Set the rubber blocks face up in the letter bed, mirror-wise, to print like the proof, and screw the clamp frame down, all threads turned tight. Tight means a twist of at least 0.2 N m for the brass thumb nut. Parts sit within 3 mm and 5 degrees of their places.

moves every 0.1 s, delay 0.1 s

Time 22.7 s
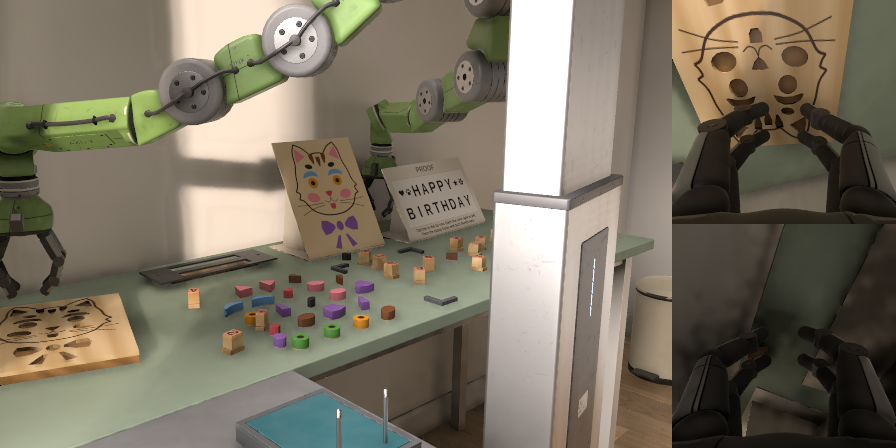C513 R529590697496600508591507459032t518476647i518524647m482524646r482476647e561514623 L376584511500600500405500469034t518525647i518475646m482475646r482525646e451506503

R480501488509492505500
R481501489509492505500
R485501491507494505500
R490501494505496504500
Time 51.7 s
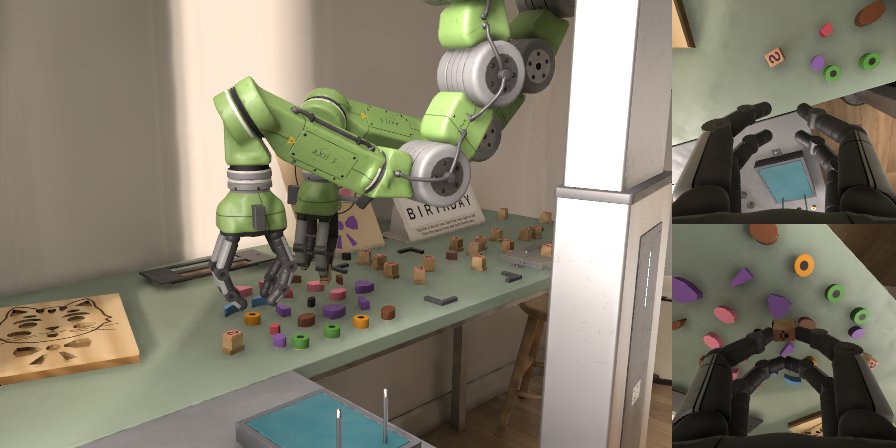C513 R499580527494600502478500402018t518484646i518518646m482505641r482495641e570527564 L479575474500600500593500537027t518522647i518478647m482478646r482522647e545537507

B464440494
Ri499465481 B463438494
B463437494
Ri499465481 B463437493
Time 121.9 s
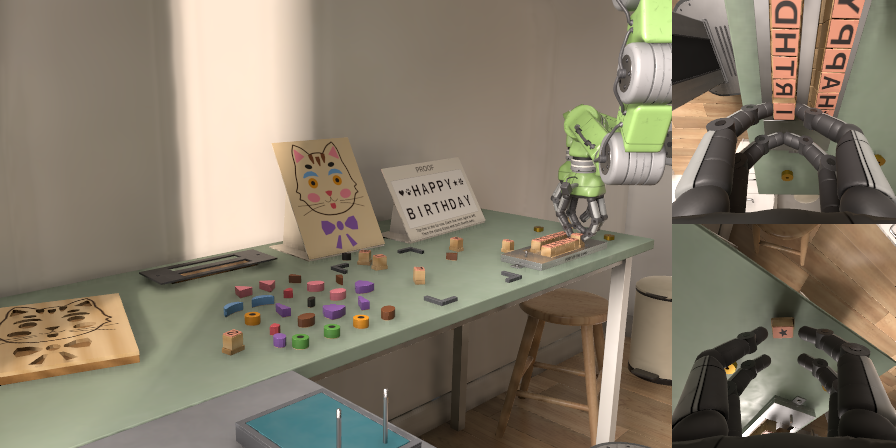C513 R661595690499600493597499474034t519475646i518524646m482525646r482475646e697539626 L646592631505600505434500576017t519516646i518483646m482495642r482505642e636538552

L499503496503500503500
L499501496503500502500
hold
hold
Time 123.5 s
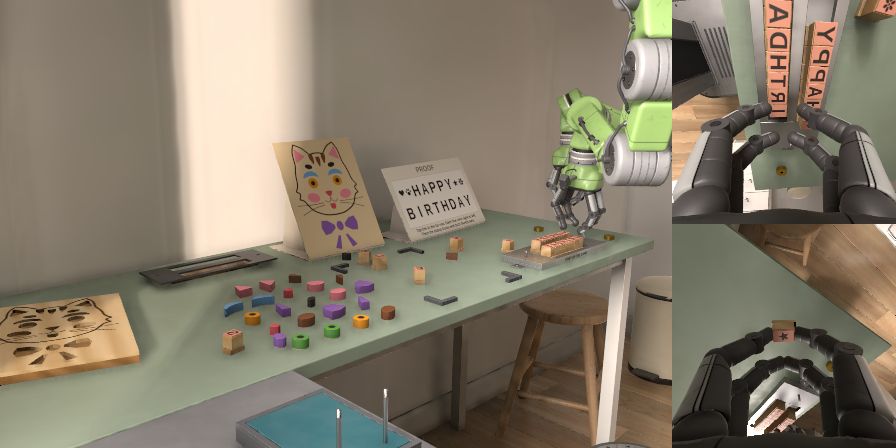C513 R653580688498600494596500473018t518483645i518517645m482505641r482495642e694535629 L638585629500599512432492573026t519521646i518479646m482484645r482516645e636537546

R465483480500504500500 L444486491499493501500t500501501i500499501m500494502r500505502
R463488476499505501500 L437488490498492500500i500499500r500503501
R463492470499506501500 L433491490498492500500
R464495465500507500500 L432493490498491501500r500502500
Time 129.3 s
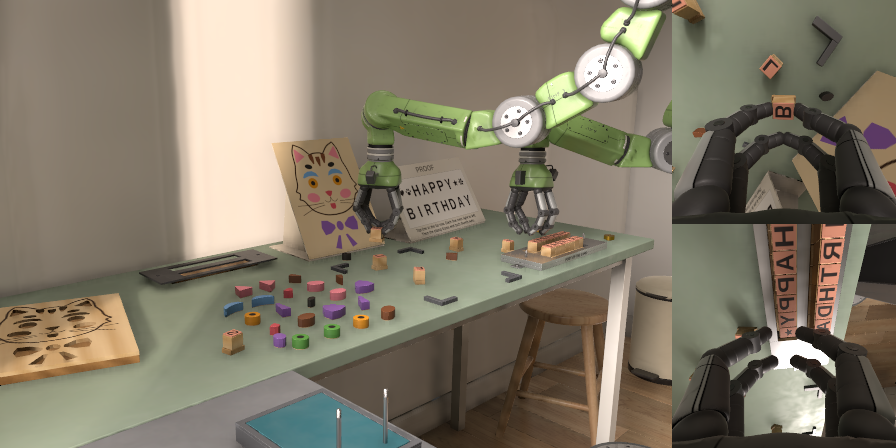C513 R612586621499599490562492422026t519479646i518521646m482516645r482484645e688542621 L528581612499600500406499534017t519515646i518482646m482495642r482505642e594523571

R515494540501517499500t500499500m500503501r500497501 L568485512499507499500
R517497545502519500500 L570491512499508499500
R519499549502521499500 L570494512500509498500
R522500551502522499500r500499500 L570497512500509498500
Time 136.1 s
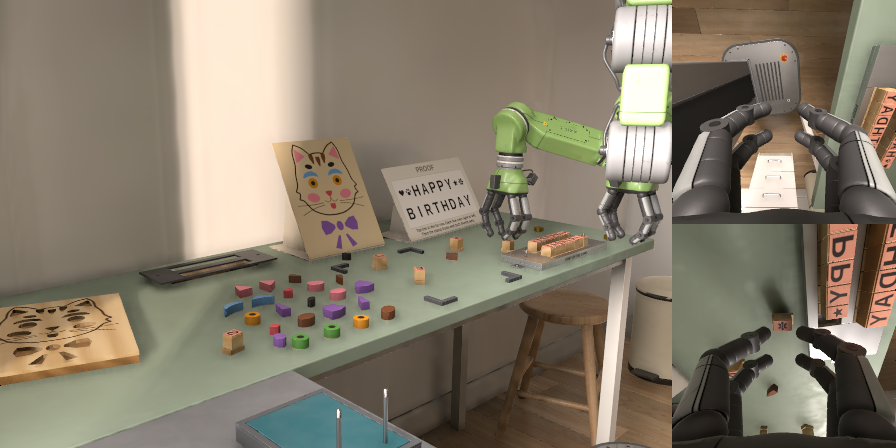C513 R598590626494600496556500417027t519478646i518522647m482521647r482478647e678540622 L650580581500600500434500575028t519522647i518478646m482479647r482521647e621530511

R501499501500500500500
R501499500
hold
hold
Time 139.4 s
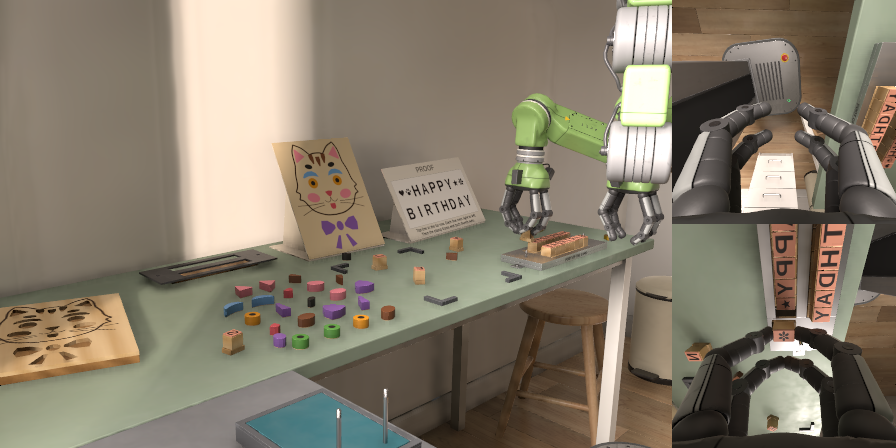C513 R606586612495600496566500425017t519484646i518517646m482505642r482495642e684541619 L651581581500600500434500575028t519522647i518478646m482479647r482521647e621530512

R505511503
R504507502
hold
hold
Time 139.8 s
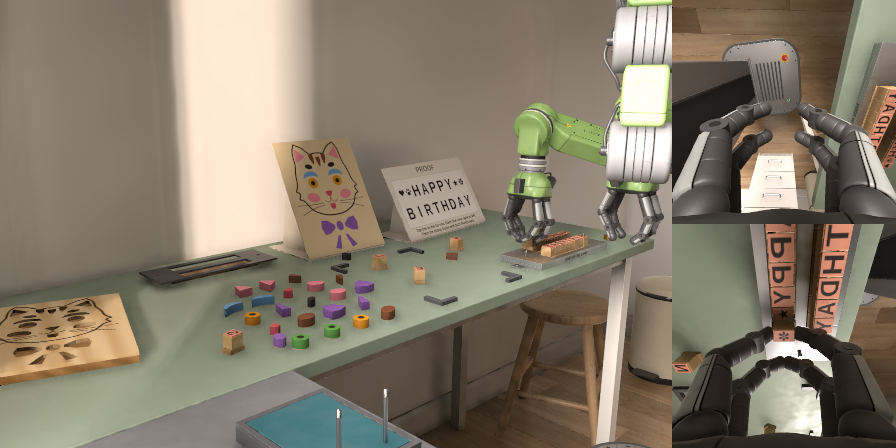C513 R607590613495600495566500425017t519484646i518517646m482505642r482495642e686542619 L651581581500600500434500575028t519522647i518478646m482479647r482521647e621530512

hold
R503502502
R505504504501499500500
R504504503
R501504501500499500500
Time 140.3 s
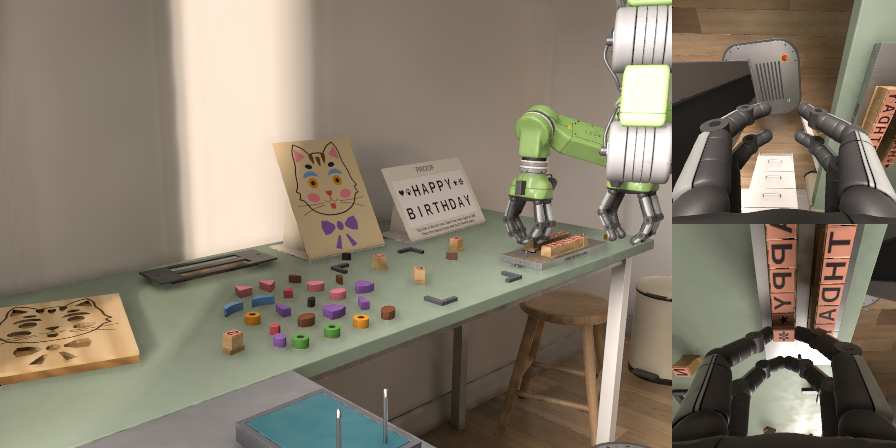C513 R608591614495600496567500426017t519484646i518517646m482505642r482495642e687542619 L651581581500600500434500575028t519522647i518478646m482479647r482521647e621530512

R500506501498500498500
R500506501497500497500
R500503501
hold
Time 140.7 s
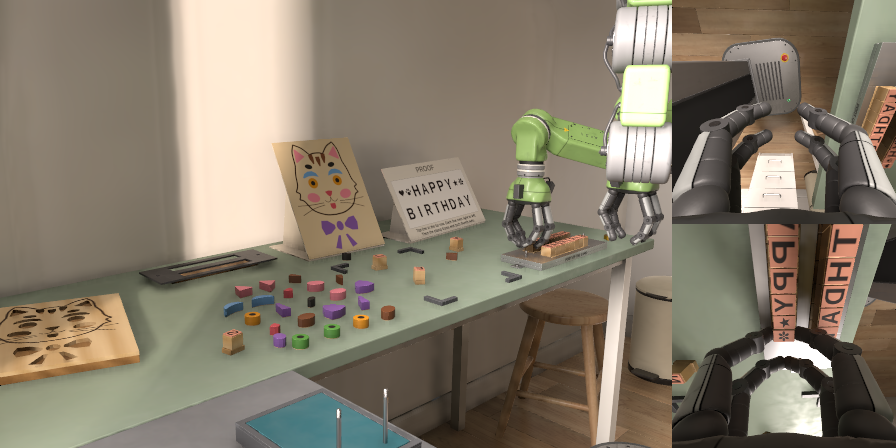C513 R608593614498600493567496426017t519484646i518517646m482505642r482495642e686542619 L651581581500600500434500575028t519522647i518478646m482479647r482521647e621530512

R501500500499500500500
hold
hold
R500500501499500499500t500519492i500472487m500483491r500517491
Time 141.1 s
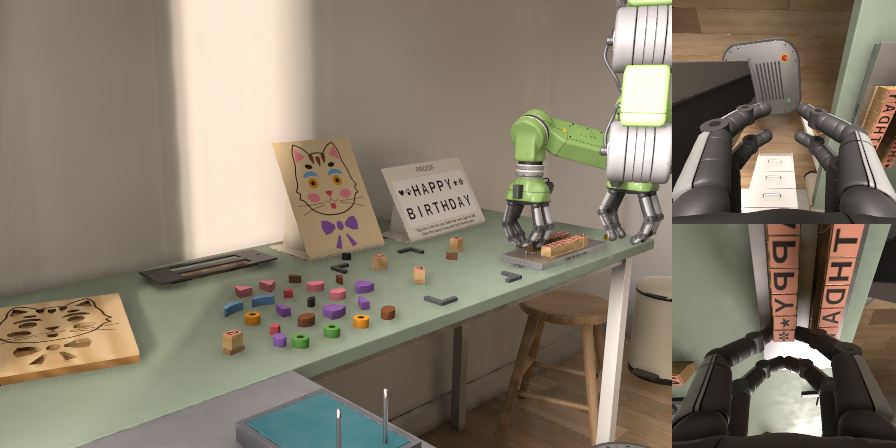C513 R608593614498600492567496426017t519484646i518517646m482505642r482495642e686542619 L651581581500600500434500575028t519522647i518478646m482479647r482521647e621530512

R500500501498500498500t500506498i500490497m500494498r500506498
Rt500499500i500500501m500501500r500499500
R500500501499500499500t500499500i500501500
Rt500498499i500501499m500501499r500499499
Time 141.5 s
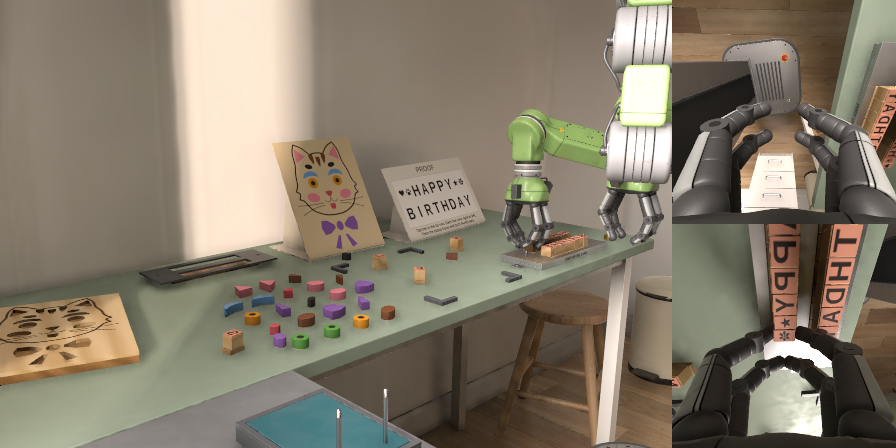C513 R608593614500600490567493426021t519482646i518520647m482507643r482493643e684541620 L651581581500600500434500575028t519522647i518478646m482479647r482521647e621530512

R501499501499500500500t500498500i500501499m500502500r500498500
R501492500t500497500i500501499m500502500r500498500
R501485500500500500500m500502500r500498500
R501484499502500500500t500499500i500501500m500505501r500495501
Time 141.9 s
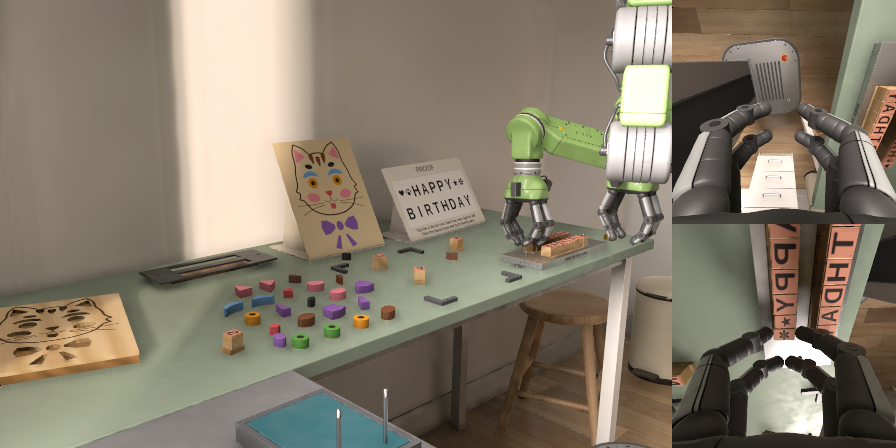C513 R608590615500599490567492426025t519479646i518521646m482509642r482491642e684541620 L651581581500600500434500575028t519522647i518478646m482479647r482521647e621530512

R501486499503500500500t500500501m500509503r500491503
R501485499506500500500t500499500m500510503r500490503
R500485499508500500500t500499501m500508503r500491503
R501488499506500500500m500505502
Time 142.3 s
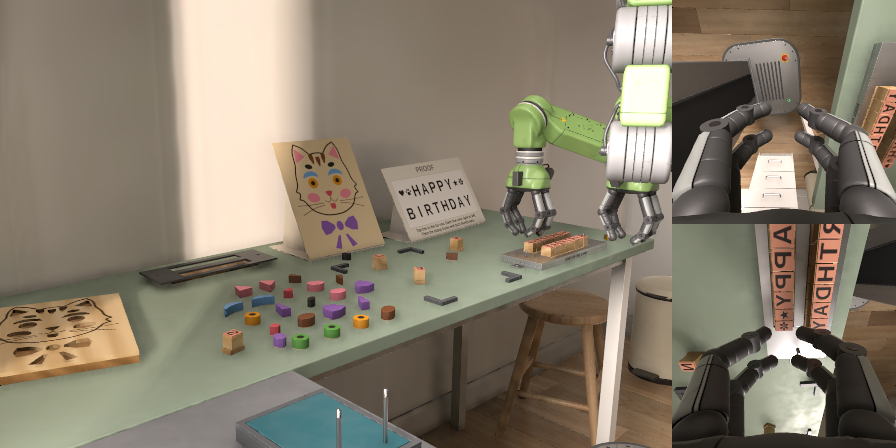C513 R608585615500600496567497426026t519479646i518521646m482517645r482483645e683540619 L651581581500600500434500575028t519522647i518478646m482479647r482521647e621530512

R501492499m500503501r500496501
hold
hold
Rm500501500
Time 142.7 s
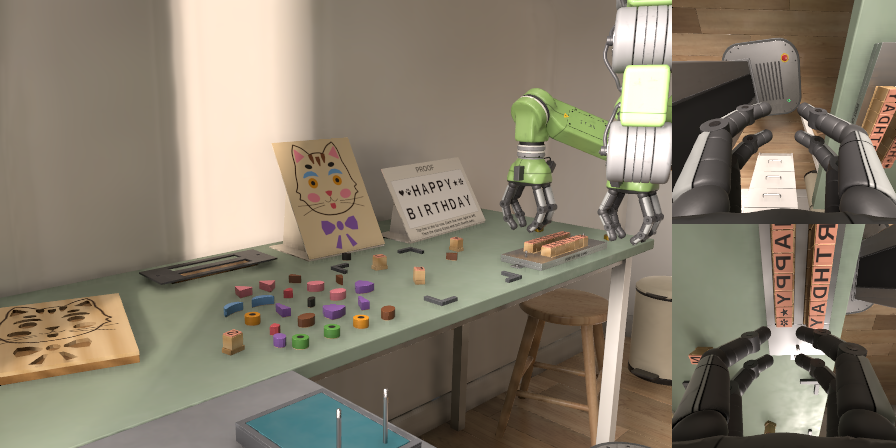C513 R608582614500600500567500425027t519478647i518521646m482521646r482478646e682539618 L651581581500600500434500575028t519522647i518478646m482479647r482521647e621530512

hold
hold
B504504498
B512512496
B522521492
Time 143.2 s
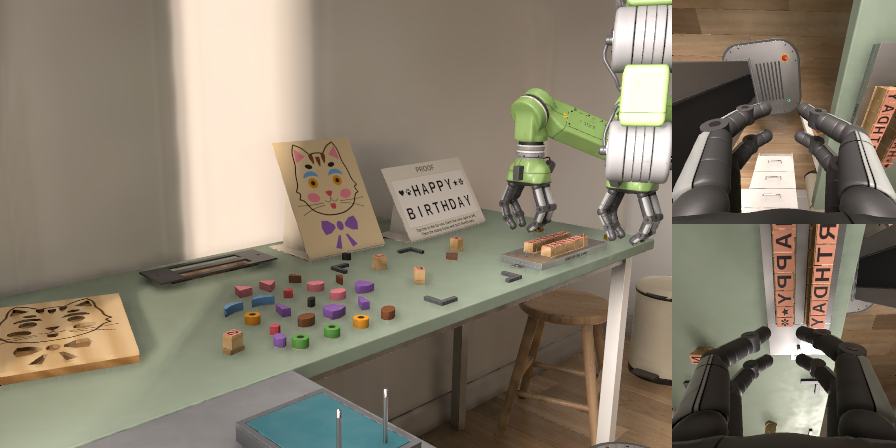C513 R608582615500600500566500425027t519478647i518521646m482522646r482478646e682539618 L650581581499600500435500576028t519522647i518478646m482479647r482521647e621530512

B530529489
B537535487
B543540485
B547544483
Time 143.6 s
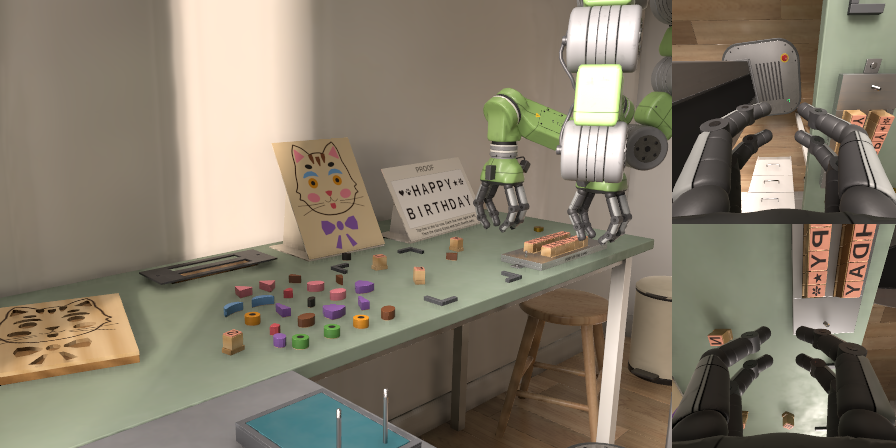C513 R587582617500600500564500423027t519478647i518521646m482522646r482478646e661539618 L628581582500600500438500578028t519522647i518478646m482479647r482521647e596530513

B549546482
B548546482
B547545483
B544542484
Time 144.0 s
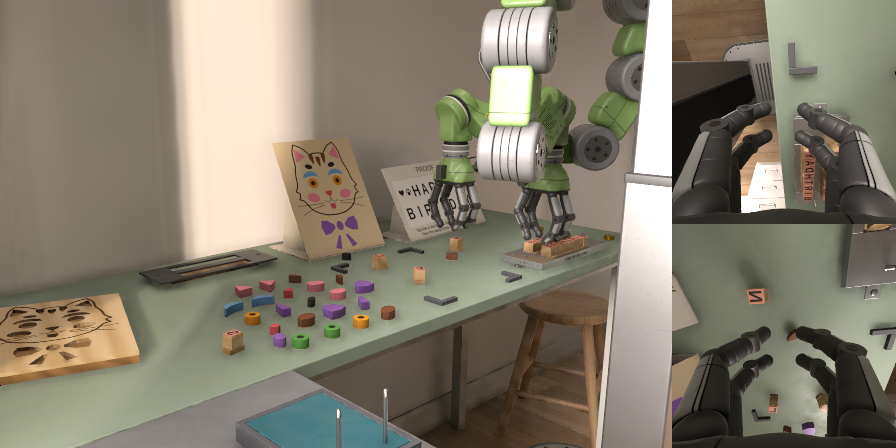C513 R565582620500600500560500420027t519478647i518521646m482522646r482478646e642539618 L604581583500600500441500581028t519522647i518478646m482479647r482521647e573530516

B539537486
B533531488
B525524491
B516515494
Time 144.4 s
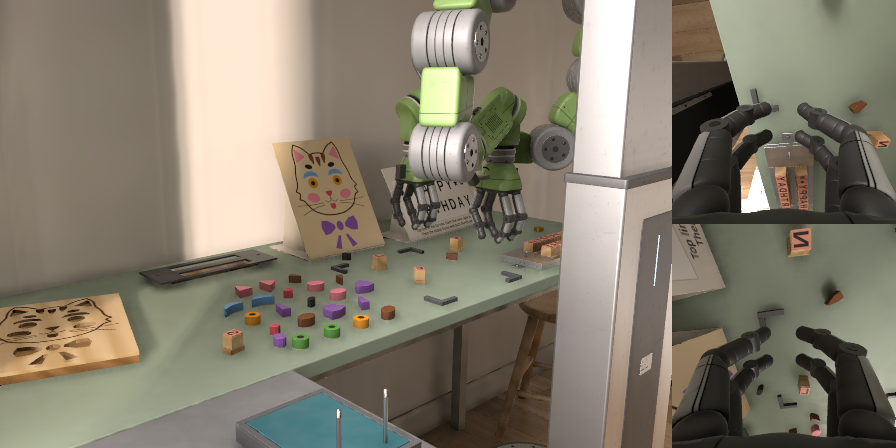C513 R545582624500600500557499418027t519478647i518521646m482522646r482478646e621539618 L583581586500600500444500583028t519522647i518478646m482479647r482521647e547530520

B507507498
hold
hold
hold
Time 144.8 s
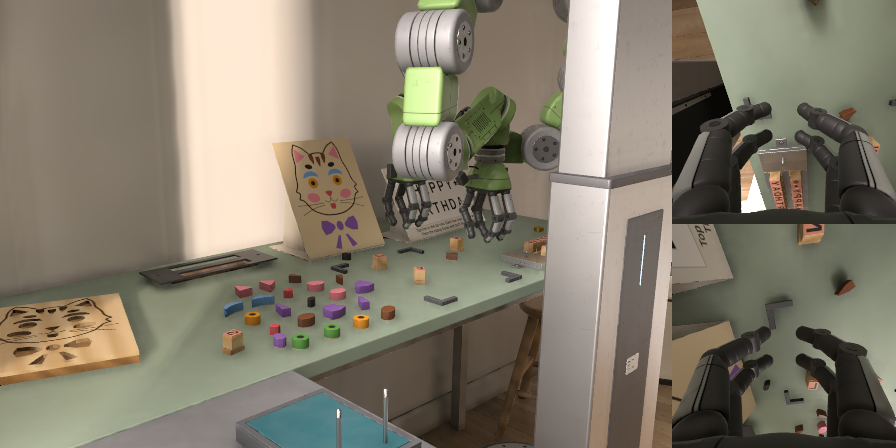C513 R542582625500600500556500417027t519478647i518521646m482522646r482478646e616540619 L580581586500600500445500584028t519522647i518478646m482479647r482521647e541530522

hold
hold
R504496509 L487496508t500505500i500495501m500495500r500505500
R510491520 L475492517t500510500i500490501m500489500r500511500
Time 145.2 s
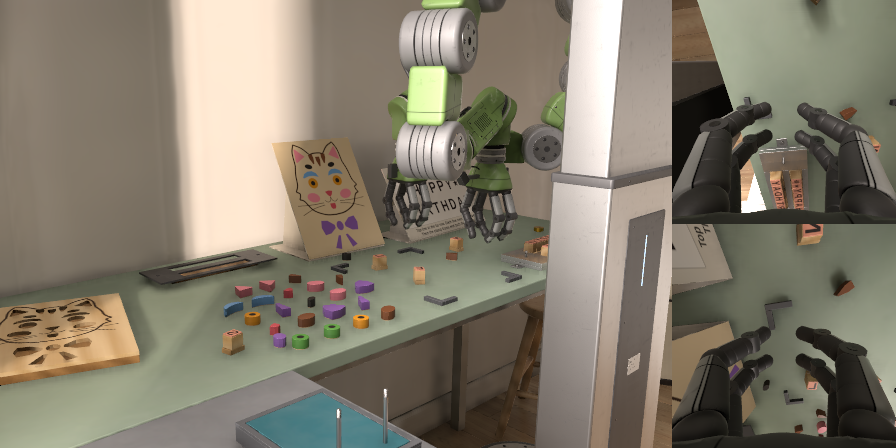C513 R542582625500600500556500417027t519478647i518521646m482522646r482478646e616539619 L579581586500600500445500584028t519522647i518478646m482478647r482522647e541530521

R516487531 L462488525500499500500t500515500i500485500m500484500r500516500
R519484540 L453486531t500517500i500482500m500482500r500518500
R522481548 L447484534500498501500t500518500i500481500m500481500r500519500
R524480554 L443483536t500518500i500480500m500481500r500519500
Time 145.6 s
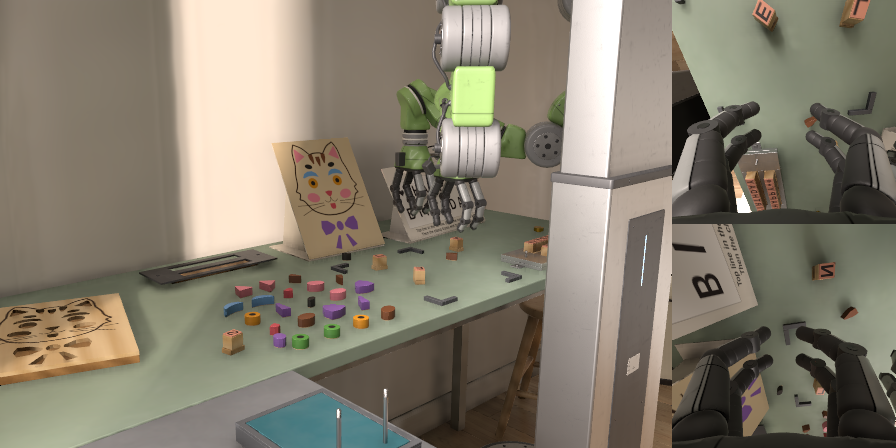C513 R549575642499600499556500417027t519478647i518521646m482522646r482478646e619537622 L559575599501600500444501583067t519542647i518459647m482459647r482541647e560529524

R527479557 L440483535501498502500t500518500i500481500m500481500r500519500
R528479558 L439483533t500515499i500484499m500484499r500516499
R531479558 L438482530500498502500
R533479558 L437482527500498502500
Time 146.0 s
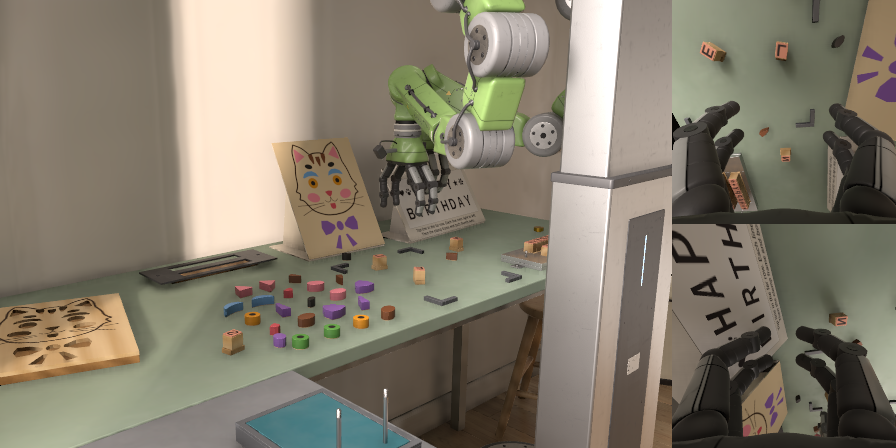C513 R559567663499600499556499417027t519478647i518521646m482522646r482478646e620533625 L537569611501600500442501581104t519560647i518440647m482440647r482560647e564528540

R535480557 L436482523500498502500t500502500i500498500m500498500r500502500
R538482555 L434482517501498502500
R542484553 L433482506501498501500
R545486551 L434483495500498501500
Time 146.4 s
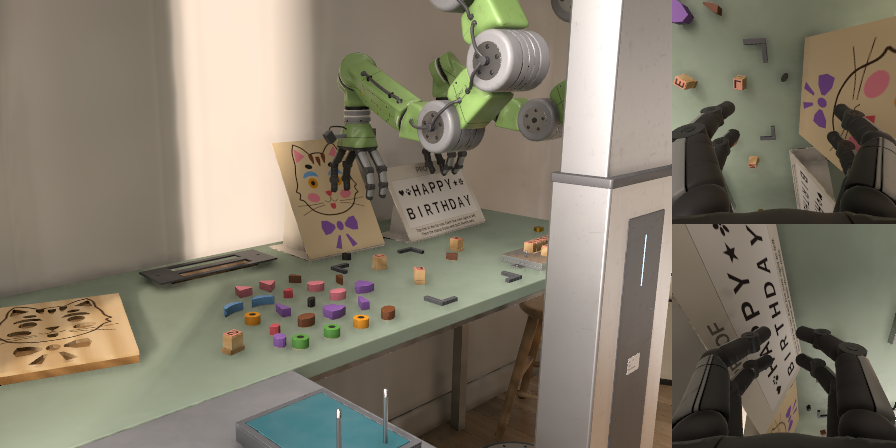C513 R576559690499600499556499417027t519478647i518521646m482522646r482478646e621523634 L506561619501600500439501579111t519564646i518437647m482437646r482563647e552522562

R547489550e502493512 L437486481500498502500e474482513
R548493549 L440490469501498502500
R548498550 L441498464501498502500
R547504551 L441507465500498502500
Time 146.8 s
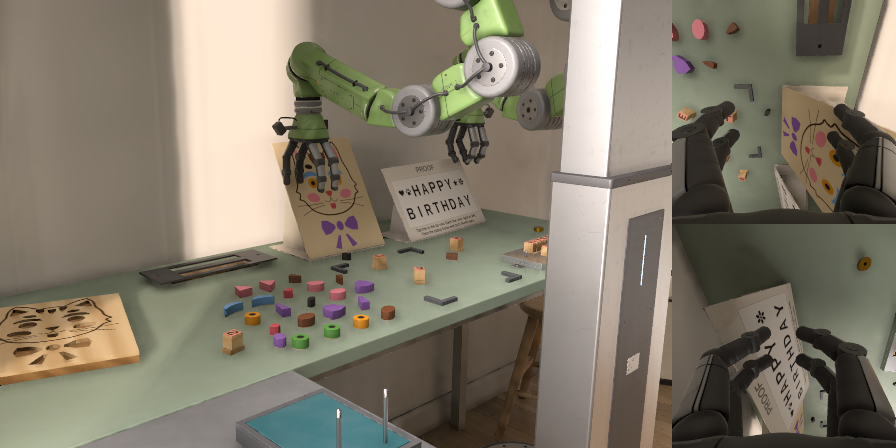C513 R593556708499600499556499417027t519478647i518521646m482522646r482478646e622520641 L484558610501600500437500578111t519564646i518437647m482437646r482563647e543517565

R542512553 L440517470499498501500
R538518554 L440524475
R533523554 L442529480500499502500
R529526553 L445533483500499502500
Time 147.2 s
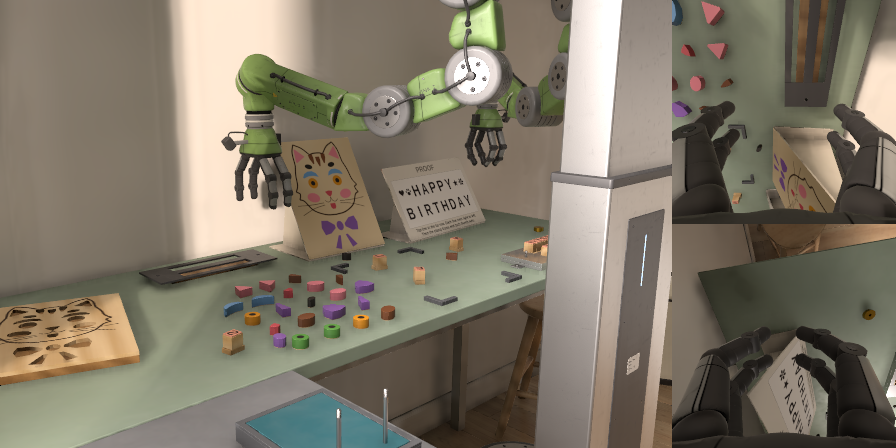C513 R610562731500600498556498417027t519478647i518521646m482522646r482478646e625519657 L459566598502600500436501576110t519564646i518437647m482437646r482563647e529517567

R526528550 L450535486
R522528547 L456536489501499502500
R517526540 L466536492
R513523533 L475533494
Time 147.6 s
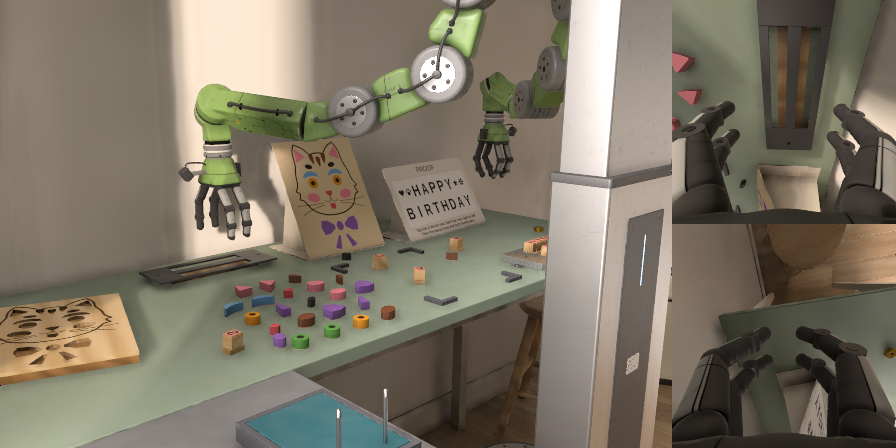C513 R619574751500600498556498417027t519478647i518521646m482522646r482478646e627516674 L439581593502600500434502576110t519564646i518437647m482437647r482563647e513517568

R509516523 L485525496500499502500
R505509513 L493516498
R502504505 L498508499
R501501501502500500500
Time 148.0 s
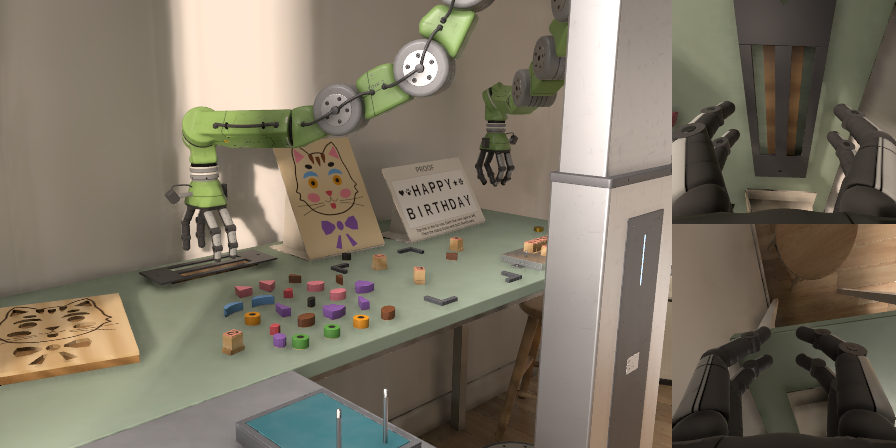C513 R623581760500600499556499417027t519478647i518521646m482522646r482478646e629509684 L434591592501600499434501575110t519564646i518437647m482437647r482563647e506516569

hold
hold
hold
hold
R500499498
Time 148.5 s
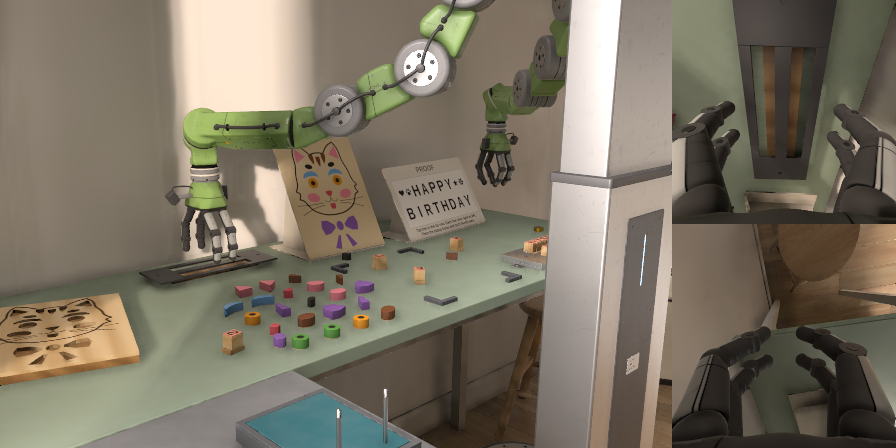C513 R623581761500600500556500417027t519478647i518521646m482522646r482478646e629509684 L433591592500600500434501575110t519564646i518437647m482437647r482563647e506516569

R500499497 L500499499
hold
hold
hold
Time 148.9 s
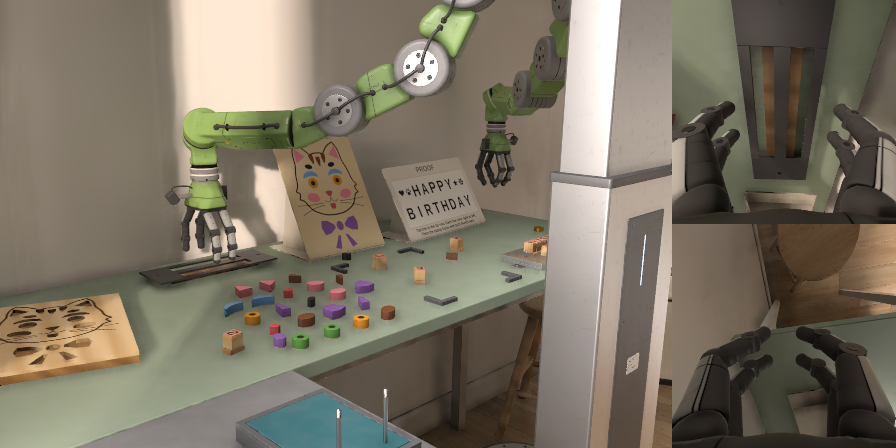C513 R623581760500600500556500417027t519478647i518521646m482522646r482478646e629509683 L433591592500600500434500575110t519564646i518437647m482437647r482563647e506516569

Re499506501 L502503498e502508499
L504507497
L504512497
L501514499
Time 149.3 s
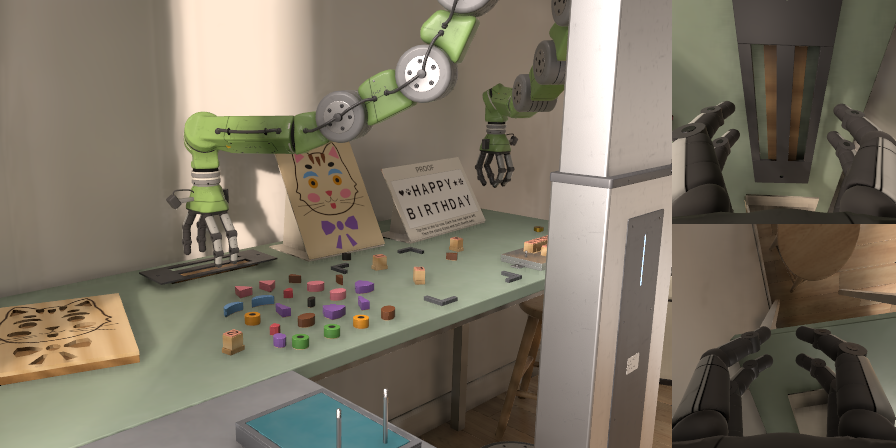C513 R622581760500600500556500417027t519478647i518521646m482522646r482478646e629512683 L434593591500600500434500575110t519564646i518437647m482437647r482563647e507519568

R500499498 L501514499
L500509499
hold
L501501499
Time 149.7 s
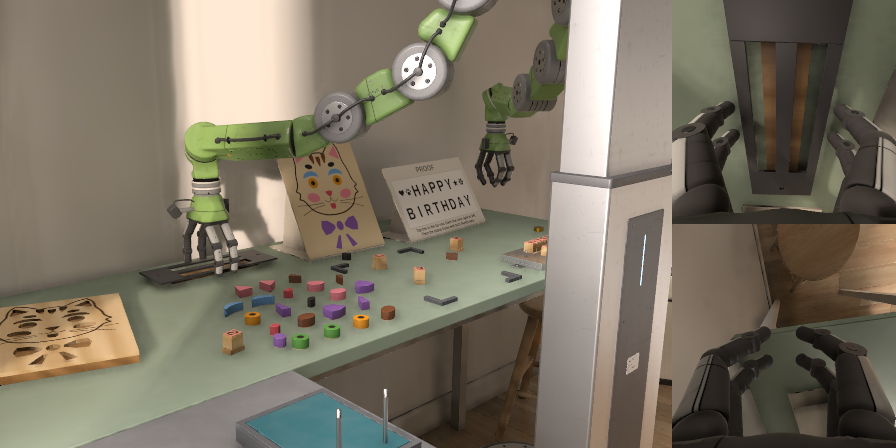C513 R622581760500600500556500417027t519478647i518521646m482522646r482478646e629511683 L434598591501600500434501575110t519564646i518437647m482437647r482563647e506519569

hold
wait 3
L501500499500501500500t500492500i500506500m500506500r500494500
R501498499 Lt500488500i500511500m500511500r500489500
R502497500 Lt500496501i500504501m500504501r500496501
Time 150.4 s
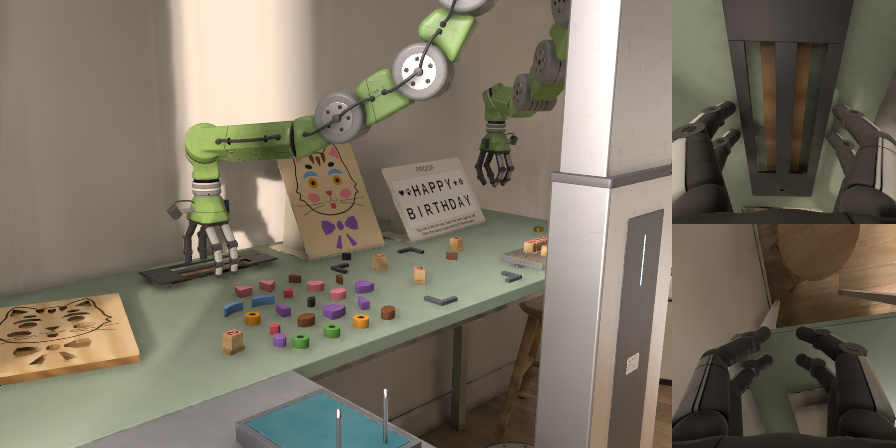C513 R622581760500600500556500417027t519478647i518521646m482522646r482478646e629511683 L434598591500600500434501575104t519560647i518440647m482440647r482560647e506520569

R502497500 Lt500495501i500507501m500508501r500493501
R502497500 Lt500492501i500512502m500512502r500488502
R502497500 Li500513501m500513501r500487501
R502496500
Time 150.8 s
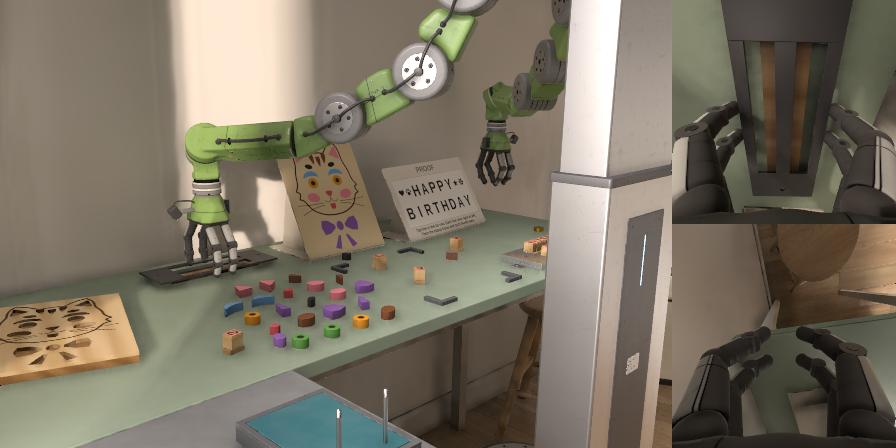C513 R623580761500600500556500417027t519478647i518521646m482522646r482478646e629511684 L434598591500600500434501576096t519556647i518444647m482444647r482556647e506520569

R502496500 L500498499
R502495500 L500492499
R502495500 L501486499
R503495501 L505480496
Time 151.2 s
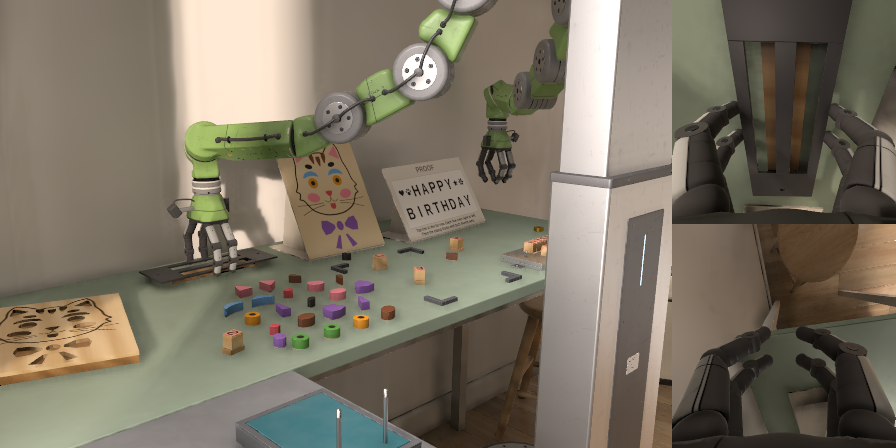C513 R624578761500600500556500417027t519478647i518521646m482522646r482478646e629510684 L434596591500600500434500576095t519556647i518444647m482444647r482556647e507519568

R503495501 L511476493
R503495500 L518470490
R503495500 L524464489500501500500
R503495501 L531461489500502500500
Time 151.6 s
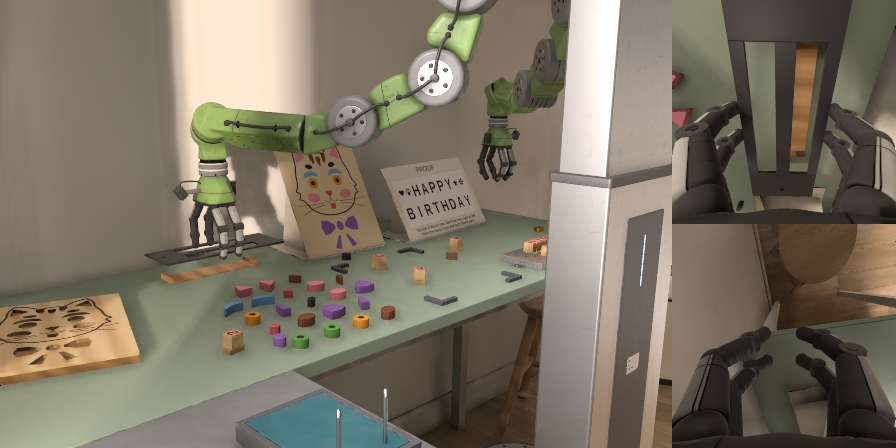C513 R625577762500600500556500417027t519478647i518521646m482522646r482478646e630509685 L441584588499600500435500576095t519556647i518444647m482444647r482556647e515522565

R503495501 L537460492500502499500
R503496501 L543462500500502499500
R503495501 L546465508
R503495501 L547471518
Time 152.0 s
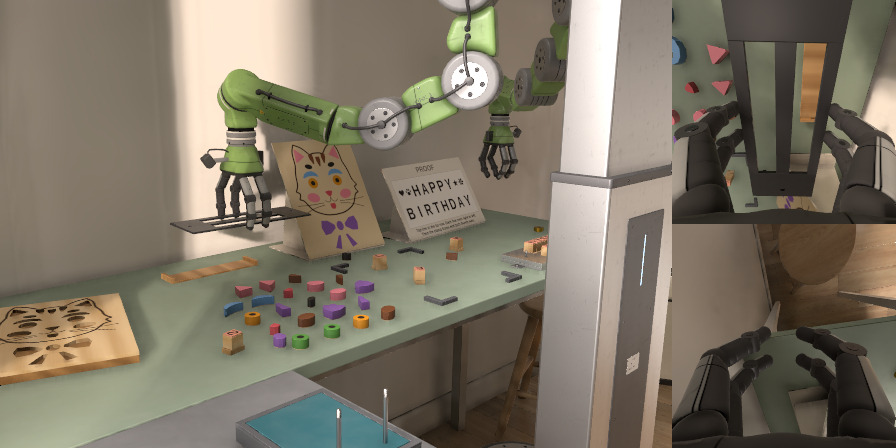C513 R626575763500600500556500417027t519478647i518521646m482522646r482478646e630508686 L456570587498600501437499577095t519556647i518444647m482444647r482556647e526522563

R503495501 L547476527499499498500
R502496500 L547482534499498498500
R502495500 L547487539500498498500
R502494500 L547492541e518497505
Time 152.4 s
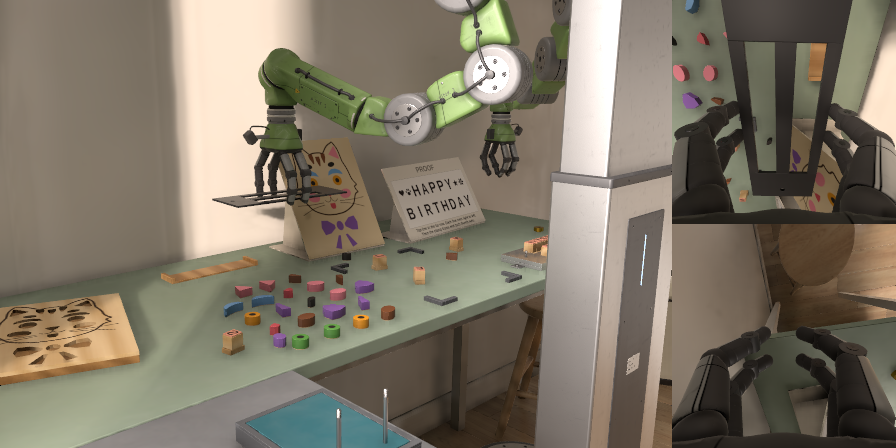C513 R627573764500600500556500417027t519478647i518521646m482522646r482478646e630507687 L477560602499600500435500576095t519556647i518444647m482444647r482556647e541520563

R502494501e500497502 L546495541e516494505
R503495501e501498504 L547499539e514498504
R503495500e501497504 L550503537e513504504
R503495500e501496503 L554505531e516504499
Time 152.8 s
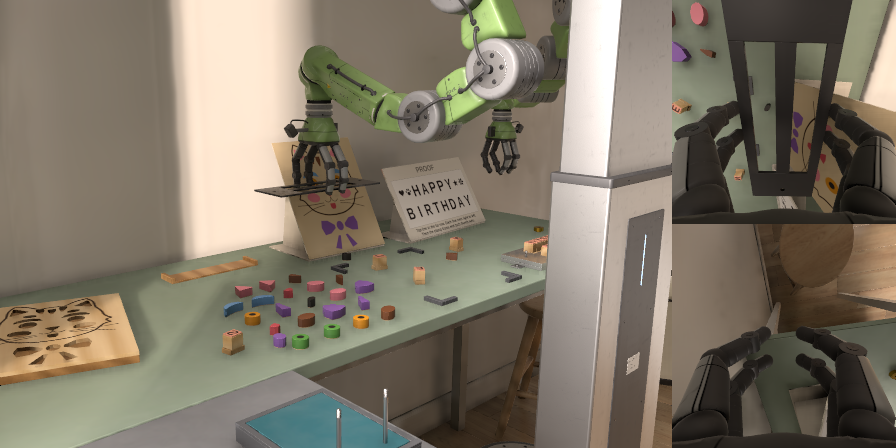C513 R628572765500600500556500417027t519478647i518521646m482522646r482478646e631506687 L497560619499600499435500576095t519556647i518444647m482444647r482556647e548520565

R502495500e500496503 L557507523501499499500e517504494
R502495500e500496502 L560509515e518506489
R502494499 L561510510
R502494500 L562511506
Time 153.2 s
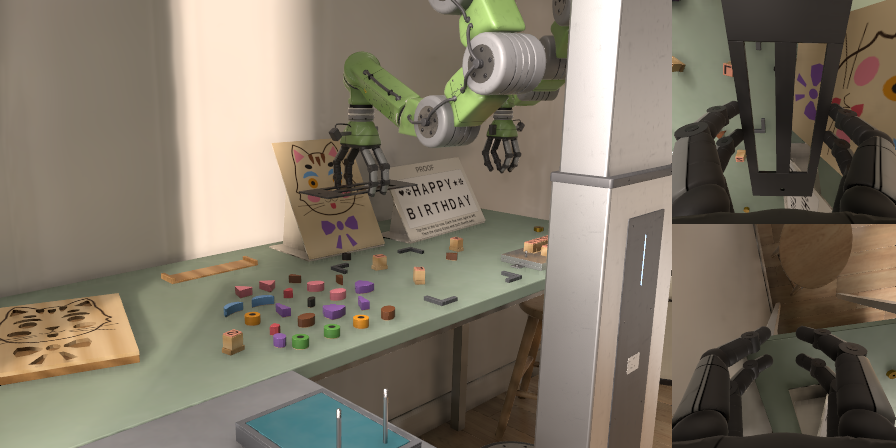C513 R629570765500600500556500417027t519478647i518521646m482522646r482478646e631504688 L521564627499600500434500575095t519556647i518444647m482444647r482556647e555522560

R502495500 L562511503
R502495500 L562511500
R501495500 L562511499
R501495500 L563511497
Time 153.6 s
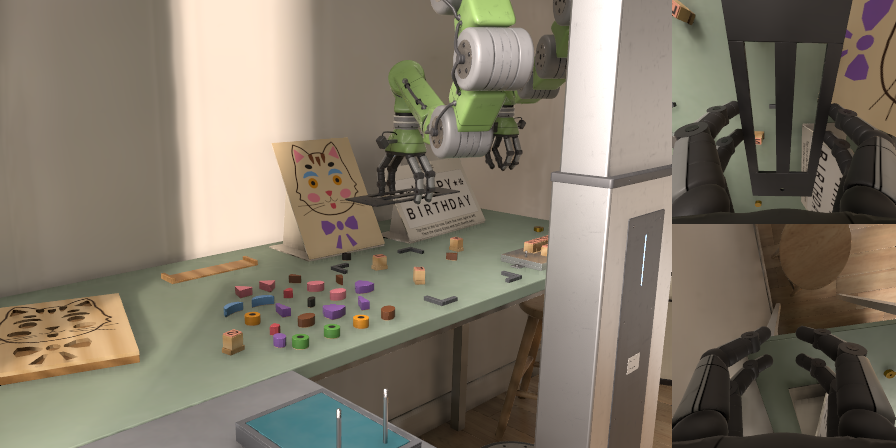C513 R630569766500600500556500417027t519478647i518521646m482522646r482478646e632503689 L547568628499600500434499575095t519556647i518444647m482444647r482556647e559527554

R501496499 L563511497
R502496499 L562511496
R502496500 L562511496
R502496500 L562511495
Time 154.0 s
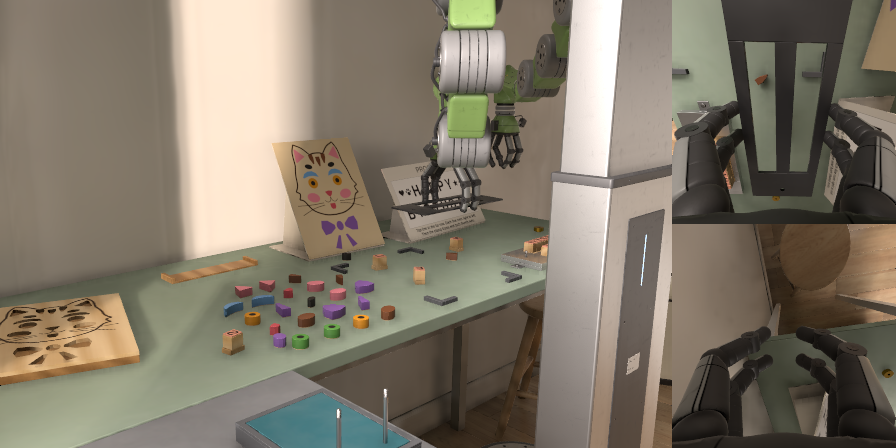C513 R630567767500600500556500417027t519478647i518521646m482522646r482478646e632502689 L573573627499600500434499575095t519556647i518444647m482444647r482556647e560531554

R501496500 L562511495
R501496500 L562511495
R501496500 L563511495
R501496499 L563511495
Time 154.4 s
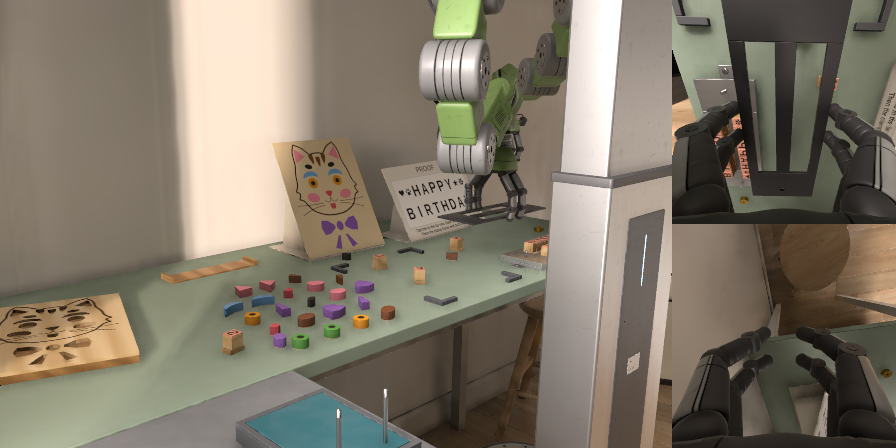C513 R631567767500600500556500417027t519478647i518521646m482522646r482478646e632502690 L595577626499600500434499575095t519556647i518444647m482444647r482556647e562534558

R501496499 L562510495
L558509495
R501498499 L552508496
R501498498 L538506496
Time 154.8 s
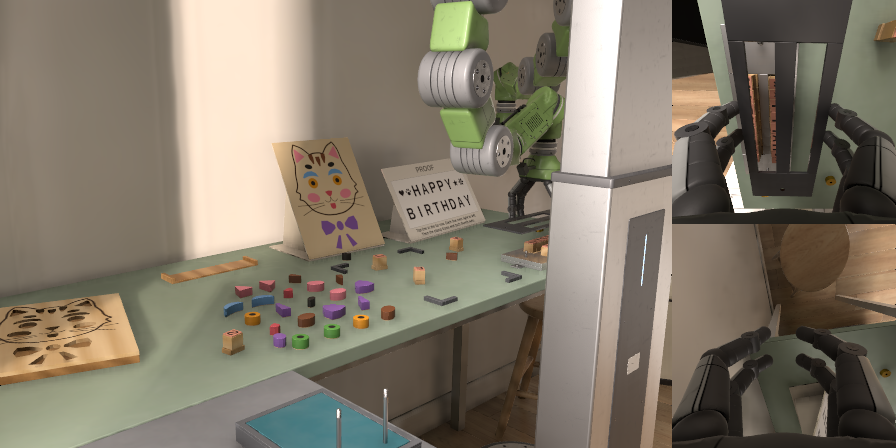C513 R631566768500600500556500417027t519478647i518521646m482522646r482478646e632501690 L622583625499600500434499575095t519556647i518444647m482444647r482556647e573535568

L524505497
L511509498
L503515499
L500514499
